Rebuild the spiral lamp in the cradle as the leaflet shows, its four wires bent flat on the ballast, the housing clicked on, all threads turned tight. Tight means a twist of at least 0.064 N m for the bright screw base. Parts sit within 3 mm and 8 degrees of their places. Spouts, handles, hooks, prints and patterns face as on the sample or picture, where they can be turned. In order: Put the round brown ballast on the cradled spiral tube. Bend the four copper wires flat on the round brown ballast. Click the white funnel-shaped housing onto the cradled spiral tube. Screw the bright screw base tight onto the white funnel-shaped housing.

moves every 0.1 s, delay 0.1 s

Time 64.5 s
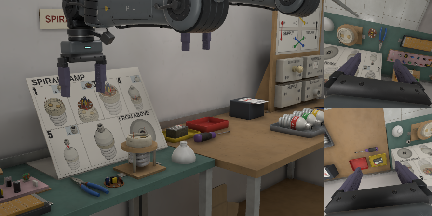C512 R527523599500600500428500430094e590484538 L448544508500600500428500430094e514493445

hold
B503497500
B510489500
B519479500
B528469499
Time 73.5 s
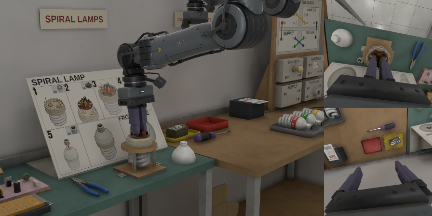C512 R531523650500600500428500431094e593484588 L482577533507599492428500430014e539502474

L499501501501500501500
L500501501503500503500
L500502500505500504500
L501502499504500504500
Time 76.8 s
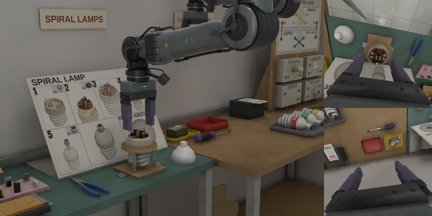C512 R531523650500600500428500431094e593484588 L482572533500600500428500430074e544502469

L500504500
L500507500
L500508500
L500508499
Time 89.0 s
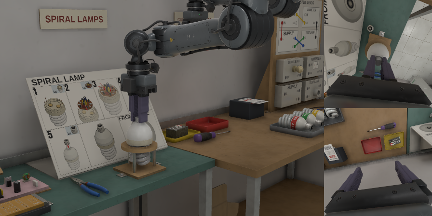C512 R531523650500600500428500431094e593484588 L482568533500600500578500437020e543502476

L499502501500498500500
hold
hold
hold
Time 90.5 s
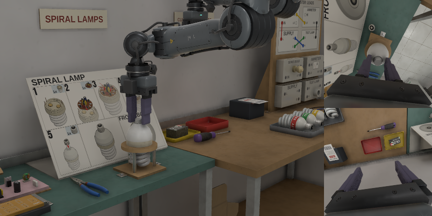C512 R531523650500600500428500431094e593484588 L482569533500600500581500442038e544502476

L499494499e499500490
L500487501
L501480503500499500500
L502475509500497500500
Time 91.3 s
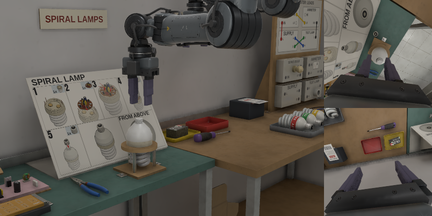C512 R531523650500600500428500431094e593484588 L483557542500600500587500450038e536502472

L504532525500486500500
L502541517501486500500
L502545512501487500500
L502545509500488500500e509494527
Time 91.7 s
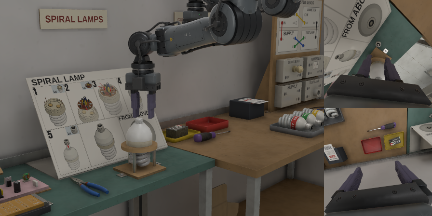C512 R531523650500600500428500431094e593484588 L484572552500600500595500470038e539500486

L502539507500490501500e500496516
L501531504500493501500e496497508
L501520503e496498504
L500511502501499500500e497500501
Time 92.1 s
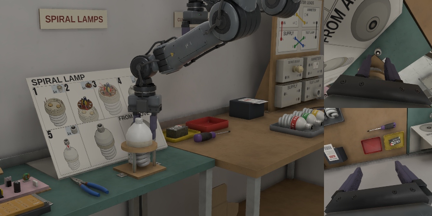C512 R531523650500600500428500431094e593484588 L485588555500600499598500482038e541498495

L500505500e498501498
Le499501497
L500500500500500500500
hold
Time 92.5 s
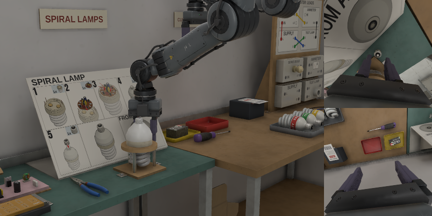C512 R531523650500600500428500431094e593484588 L485590555500600500598500483038e540498495

L499500500
hold
L500501500
L500504500
L500508500
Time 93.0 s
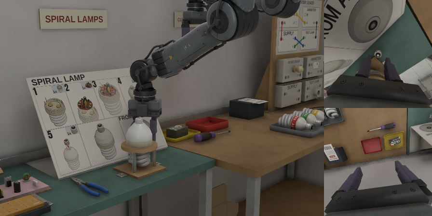C512 R531523650500600500428500431094e593484588 L485590555500600500599500483038e539498495

L500514500
L500518501
L500519501
L500518500
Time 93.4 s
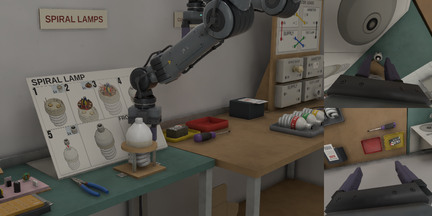C512 R531523650500600500428500431094e593484588 L485597555500600500599500483038e537496498

L500515500
L500511500
L499506500
L500504499
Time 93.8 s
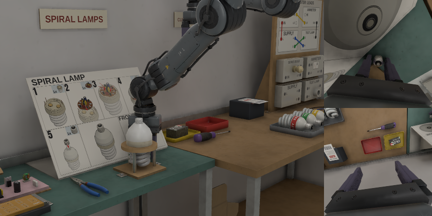C512 R531523650500600500428500431094e593484588 L485603555500600500599500483038e533495501

hold
hold
L500500501500500500479
hold
hold
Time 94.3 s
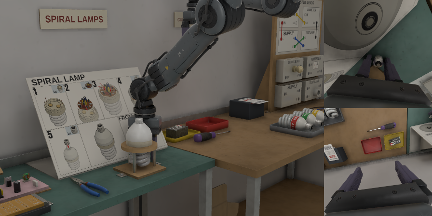C512 R531523650500600500428500431094e593484588 L485603555500600500599500483038e533494502

hold
hold
L500496499
L500491499500499500500
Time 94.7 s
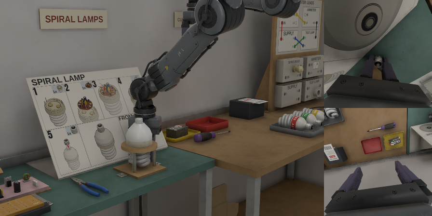C512 R531523650500600500428500431094e593484588 L485603555500600500599500483025e533494502

L500482497500498500500
L499471495500497500500
L499461492500496500500e517510477
L498454489500495500500e512510473
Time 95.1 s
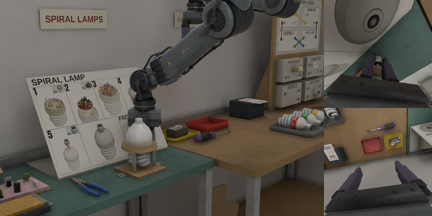C512 R531523650500600500428500431094e593484588 L485595554500600500599500486025e538497497

L498451487499494500500e506508473
L498451488499494500500e497506474
L498455486500494500500e492505472
L497461480500493499500
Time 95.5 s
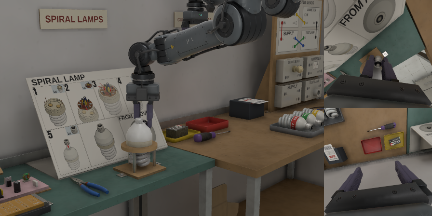C512 R531523650500600500428500431094e593484588 L484574549499600500600501494025e541500485

L497472473499494499500
L496484469499494500500
L496494471500495500500
L497501478500497500500
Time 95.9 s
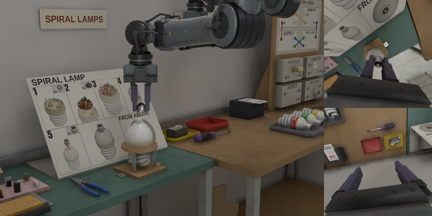C512 R530523650500600500428500431094e593484588 L483561539500600500600500503025e539502473

L498503487
L499503495
L499502499
L500502500
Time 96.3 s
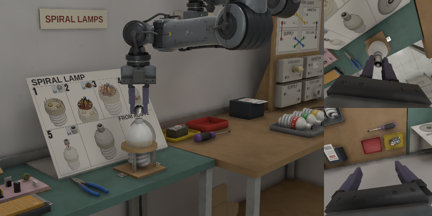C512 R531523650500600500428500431094e593484588 L482562532500600500600500506025e541502469

hold
hold
hold
L500502501
L500505501
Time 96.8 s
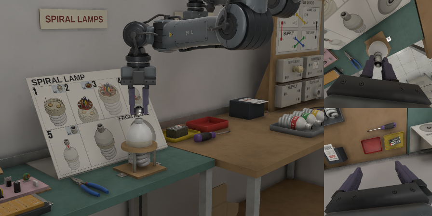C512 R531523650500600500428500431094e593484588 L482563532500600500600500506025e541502470

L500507501
L500508501
L500507500500501500500
L500506500500505500500
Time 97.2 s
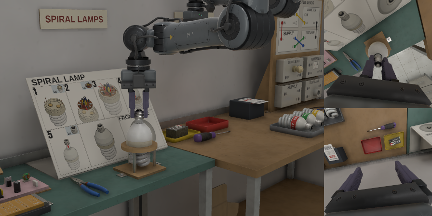C512 R531523650500600500428500431094e593484588 L482565532500600500600500506025e543502472

L500504499500520500500
L501504499500536500500
L501504499500548500500
L501504499500555500500
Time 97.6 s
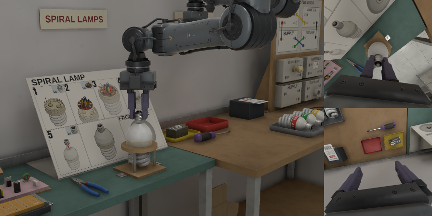C512 R530523650500600500428500431094e593484588 L482566533500600500597500477025e543502471

L501504499500557500500
L501504499500558500500
L501504499500558500500
L501504498500558500500
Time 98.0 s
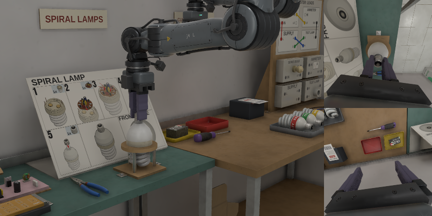C512 R530523650500600500428500431094e593484588 L481566533500600500548500412025e545502469

L501504498500558500500
L501504498499558500500
L501504498499558500500
L501504497500558500500
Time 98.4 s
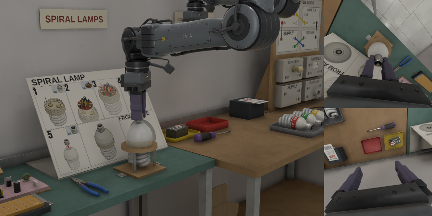C512 R531523650500600500428500431094e593484588 L481566533500600500463500407025e544502468

L501504497500558500500
L501504497499558500500
L501505497499559500500
L501504497499558500500e483499501
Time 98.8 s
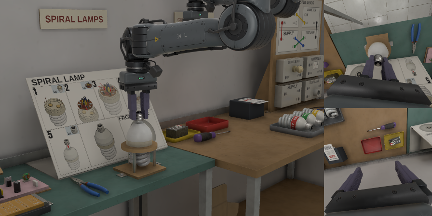C512 R530523650500600500428500431094e593484588 L482566533500600500405500468025e542502469

L500504497500558500500e480499500
L500504497500558500500e480499500
L500504497499558501500e478498497
L500504497499558500500e482498496
